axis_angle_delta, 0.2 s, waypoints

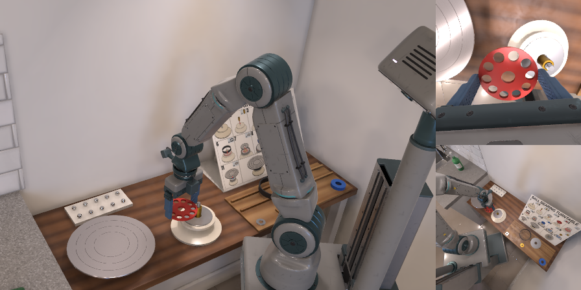R 354 -215 137, 1 -1 -100, -66 -75 0, 95. Base. Camera 326 865 1060, -4 -84 -54, -99 -2 10

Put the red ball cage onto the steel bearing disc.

position: -0.8 -1.0 -0.1; rotation: 0.00 0.01 -1.00 1.0; gripper: 8.9
base: 0.0 0.0 0.0
